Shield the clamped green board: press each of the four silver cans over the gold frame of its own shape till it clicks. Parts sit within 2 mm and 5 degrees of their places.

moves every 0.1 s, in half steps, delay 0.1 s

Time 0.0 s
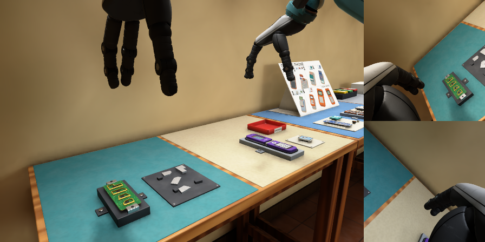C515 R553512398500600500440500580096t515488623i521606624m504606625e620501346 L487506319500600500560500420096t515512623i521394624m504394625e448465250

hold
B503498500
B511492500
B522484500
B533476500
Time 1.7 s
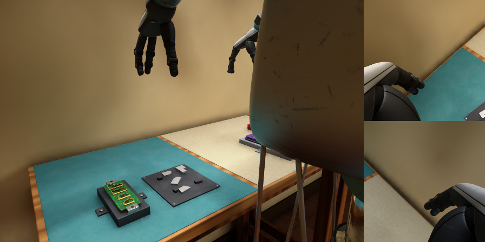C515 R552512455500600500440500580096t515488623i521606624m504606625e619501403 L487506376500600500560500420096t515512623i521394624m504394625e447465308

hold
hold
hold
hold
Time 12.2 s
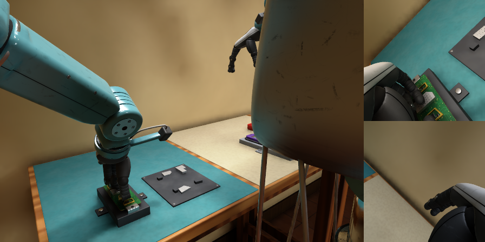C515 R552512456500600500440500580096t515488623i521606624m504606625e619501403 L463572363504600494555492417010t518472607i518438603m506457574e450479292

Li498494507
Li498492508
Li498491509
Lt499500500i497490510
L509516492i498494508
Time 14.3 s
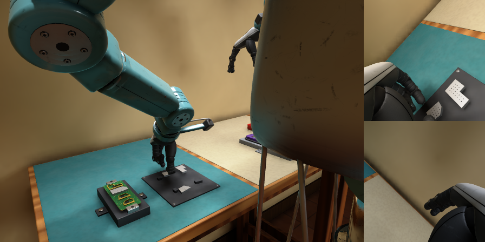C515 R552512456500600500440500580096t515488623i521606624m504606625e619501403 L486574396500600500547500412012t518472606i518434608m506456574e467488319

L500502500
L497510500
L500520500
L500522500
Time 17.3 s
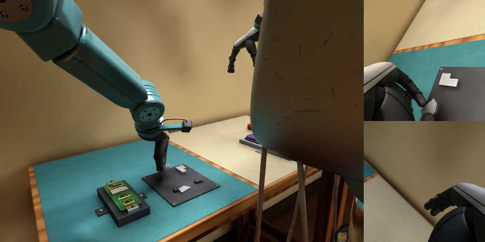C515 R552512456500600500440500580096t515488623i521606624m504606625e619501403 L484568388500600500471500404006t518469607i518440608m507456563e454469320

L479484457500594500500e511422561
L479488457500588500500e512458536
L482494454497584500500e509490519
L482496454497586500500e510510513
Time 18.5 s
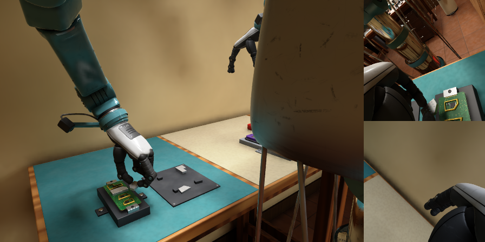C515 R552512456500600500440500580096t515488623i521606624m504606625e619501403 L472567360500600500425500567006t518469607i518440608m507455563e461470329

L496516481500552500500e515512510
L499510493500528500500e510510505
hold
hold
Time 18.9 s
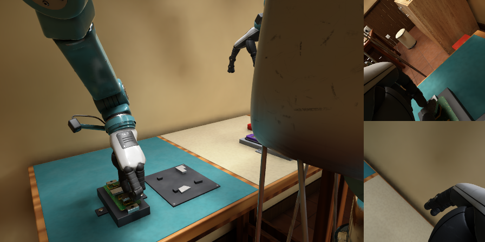C515 R552512456500600500440500580096t515488623i521606624m504606625e619501403 L471569357500600500445500583006t518469607i518440608m507455563e463472330

L501502501499500501500
L501508501499502501500
L503512500
L501512499500502500500
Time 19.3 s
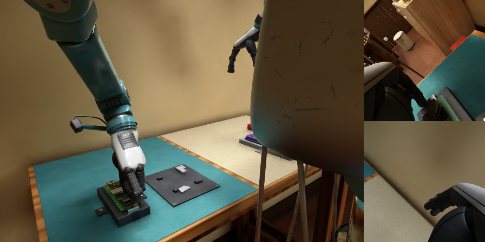C515 R552512456500600500440500580096t515488623i521606624m504606625e619501403 L471570357500600500445500584006t518469607i518440608m507455563e464473331

L500510500
L500508500
L500508500
hold
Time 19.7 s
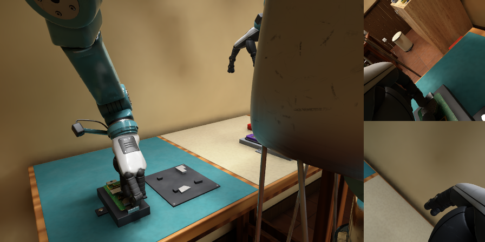C515 R552512456500600500440500580096t515488623i521606624m504606625e619501403 L471572357500600500446500584006t518469607i518440608m507455563e466475331

hold
L500504500
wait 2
L500502500t500497499i501504499
L500500500t499500500i500501500
Lt500501500i500499500
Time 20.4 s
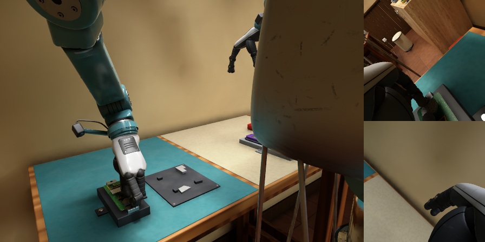C515 R552512456500600500440500580096t515488623i521606624m504606625e619501403 L471572357500600500446500584006t518469607i518440608m507455563e466475331

L500500500t500502500i500498500
L500490500t500503500i499497500
L499482501501500501500t500504500i499494500m500500502
L490486510510500505500t499502500m500501506
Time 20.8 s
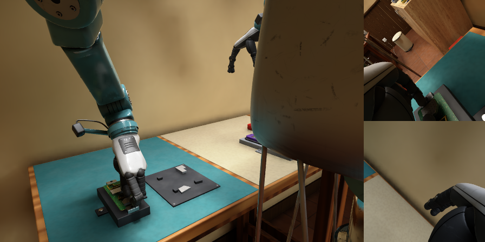C515 R552512456500600500440500580096t515488623i521606624m504606625e619501403 L471571357500600500446500584009t518471607i518438608m507455563e464473331

L482496519517500509500i500497499m500500506
L482504519514500509500m500500506
L488508514t500500499m500500506
L494518505
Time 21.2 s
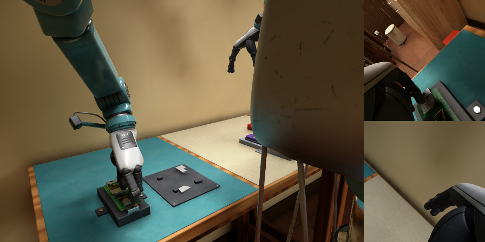C515 R552512456500600500440500580096t515488623i521606624m504606625e619501403 L468570361494599508446490584013t517473607i518434608m507456570e462471330

L499526501
L500530500
L499532501i499498503
L497530503i498497506
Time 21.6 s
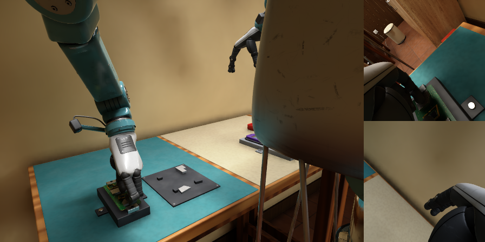C515 R553512456500600500440500580096t515488623i521606624m504606625e619501403 L468573361495600507446491584011t517473606i519436602m507456574e465474331

Li498496508
Li498496509
Lt500500501i498495510
Li497494511
L496514504i498494507
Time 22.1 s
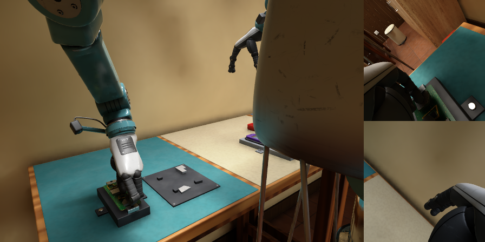C515 R553512455500600500440500580096t515488623i521606624m504606625e619501403 L468573361495600506446492584011t517473606i518437602m507456574e465474331

L496492504t500497499i499497505m500500499
L500482506504490499500t501494498i500501502m500500497
L507478504503470497500t500499500i500500502m500500501
L517480506504444496500i500500501
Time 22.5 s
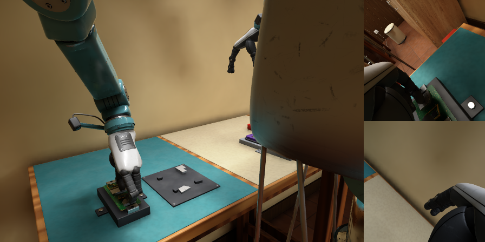C515 R552512456500600500440500580096t515488623i521606624m504606625e619501403 L468570362495600507442491581008t518469606i518435607m507456572e461471329

L527484511504416493500t500503501
L532488516503400492500i500500499
L536492518502396490500i500500499
L538494519502394490500e464490441
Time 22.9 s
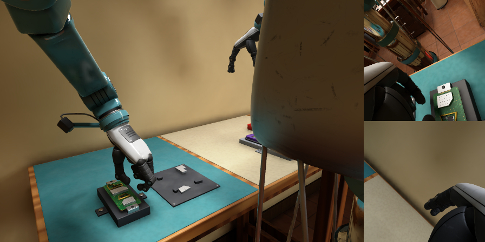C515 R552512456500600500440500580096t515488623i521606624m504606625e619501403 L474567364495600506406493533011t518471607i518435608m507456574e454470319

L539496518503394492500e466486441
L538498517503394492500e472484450
L539498518503394492500
L540500520502394493500
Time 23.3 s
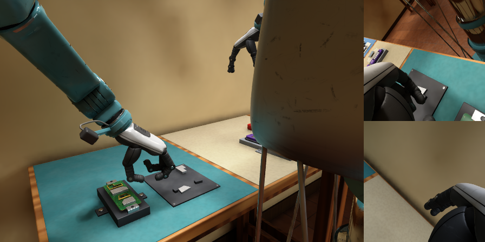C515 R552512456500600500440500580096t515488623i521606624m504606625e619501403 L482566368496600504409498458011t518472607i518435607m507456574e448466310

L542500521502396493500
L538502519503398492500e525462576
L529506519502400496500e524504543
L528512515500402497500e518552502
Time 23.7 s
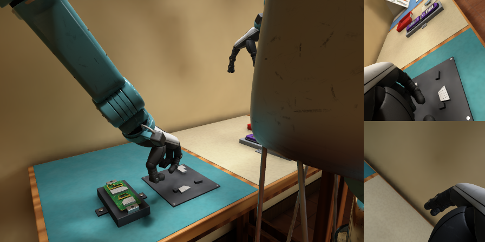C515 R552512456500600500440500580096t515488623i521606624m504606625e619501403 L491567373500600503471503404011t518472607i518434607m507456574e452460322

L529516514499400499500e521592472
L529522514499396499500e534616466
L524528511496396498500
L517528509499406499500
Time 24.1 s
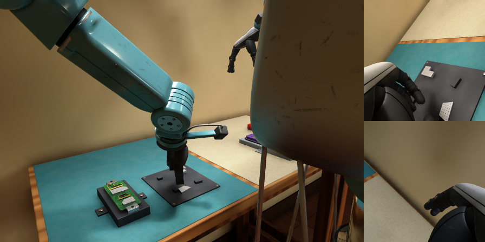C515 R552512456500600500440500580096t515488623i521606624m504606625e619501403 L496570375500600501533501406011t518472607i518434607m507456574e459480318

L510522507500432500500
L503514503501458501500
L499506501501480501500
hold
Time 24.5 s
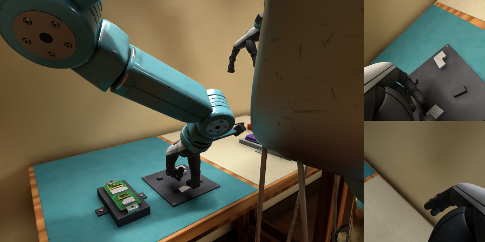C515 R552512456500600500440500580096t515488623i521606624m504606625e619501403 L498574376500600500570500429011t518472607i518434607m507456574e466488319

hold
L500510503
L500520503e508504506
L500520500
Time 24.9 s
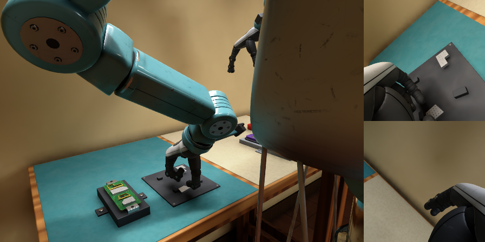C515 R552512456500600500440500580096t515488623i521606624m504606625e619501403 L498576376500600500571500430011t518472607i518434607m507456574e467489320

L499516501
hold
hold
hold
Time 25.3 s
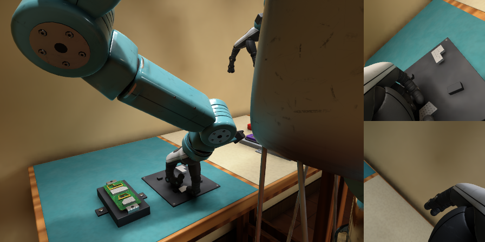C515 R552512456500600500440500580096t515488623i521606624m504606625e619501403 L498578376500600500571500430011t518472607i518434607m507456574e468490320

L500500500t500495500i500505501
hold
Li501505500
Li501506500
Lt500502499i500502499
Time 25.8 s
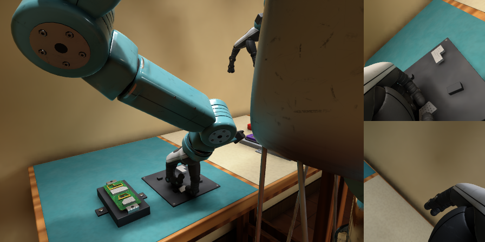C515 R552512456500600500440500580096t515488623i521606624m504606625e619501403 L498578376500600500571500430005t518468607i518439609m507456574e468490320

Lt500500498i500504497m500500498
Lt501496497i501505496m500500497
hold
Lt501494498i501505498m500500497
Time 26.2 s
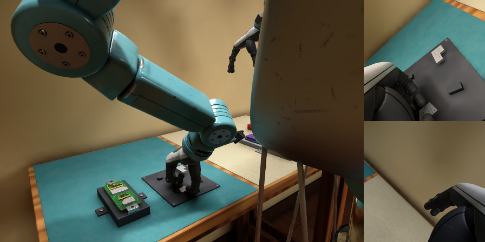C515 R552512456500600500440500580096t515488623i521606624m504606625e619501403 L498578376500600500571500430006t518469606i518440607m507456572e468490320

Li501506498m500500497
Lm500500497
Lt500495497m500500497
hold
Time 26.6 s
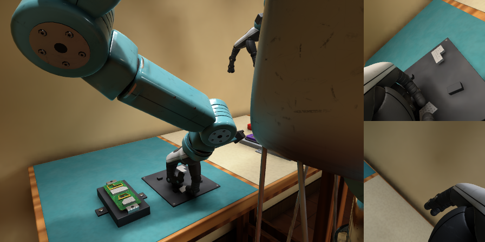C515 R552512456500600500440500580096t515488623i521606624m504606625e619501403 L498578376500600500571500430005t518468607i518440608m507456569e468490320

L500498500m500500497
L500488500
L497478500m500500497
L493466498500502500500
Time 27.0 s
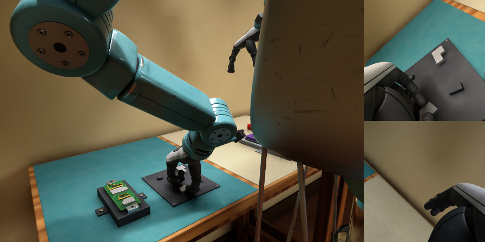C515 R552512456500600500440500580096t515488623i521606624m504606625e619501403 L498577376500600500571500430005t518468606i518440608m507456566e467489320

L482460492500506500500
L454458480500510500500m500499498e448456474
L427462467499514499500e435444454
L411472461499514499500e435444440
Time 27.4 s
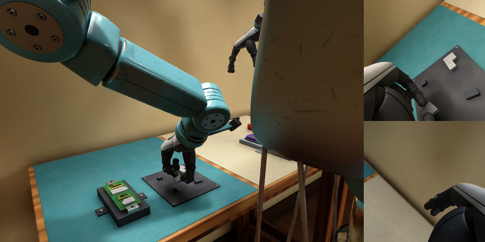C515 R552512456500600500440500580096t515488623i521606624m504606625e619501403 L491568373500600500567500426006t518468606i518440608m507455563e457480314

L405486458500516500500e444450432
L406500459500516500500e457458434
L415510462500514500500e469468441
L439518473500510500500
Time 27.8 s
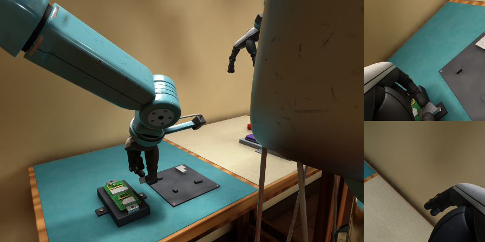C515 R552512456500600500440500580096t515488623i521606624m504606625e619501403 L472566365500600500558500419006t518468606i518440608m507455563e448471301

L465520483500506500500
L486514494
hold
hold
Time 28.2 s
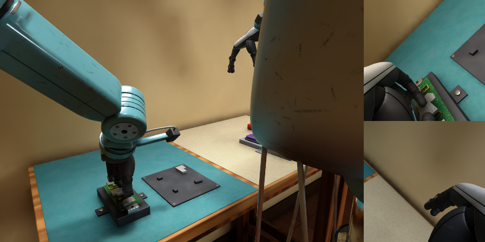C515 R552512456500600500440500580096t515488623i521606624m504606625e619501403 L465569362500600500555500417006t518468606i518440608m507455563e447471298

hold
L500506500
L501510499
L501512499
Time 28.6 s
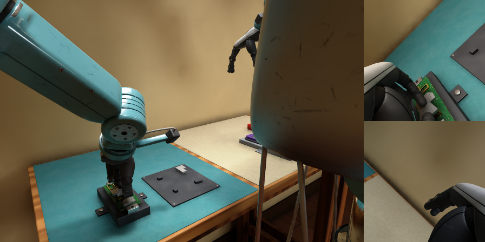C515 R552512456500600500440500580096t515488623i521606624m504606625e619501403 L465570362500600500555500417006t518468606i518440608m507455563e447472298

L500510500
L499506501
L500504500
L500504500
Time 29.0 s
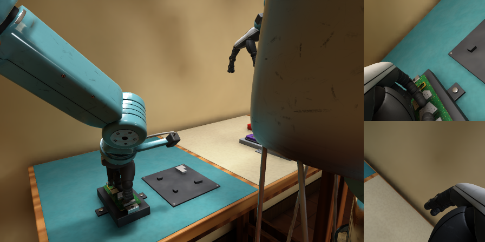C515 R552512456500600500440500580096t515488623i521606624m504606625e619501403 L465572362500600500555500417006t518468607i518440608m507455563e448473298

hold
hold
L500502500t500498499i501503499
L500500500t500500499i500500501
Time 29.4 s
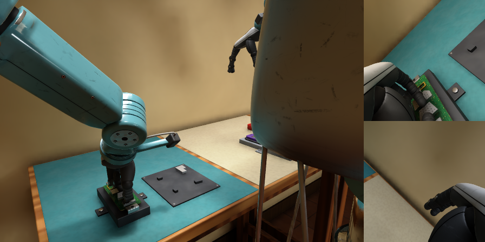C515 R552512456500600500440500580096t515488623i521606624m504606625e619501403 L465572362500600501555500417006t518468607i518440608m507455563e448473298

Lt500501500i500499500
L501498501t500502500i499498500
L500492500t500503500i499497500
L501486499497502500500t499504500i499495500m500501503
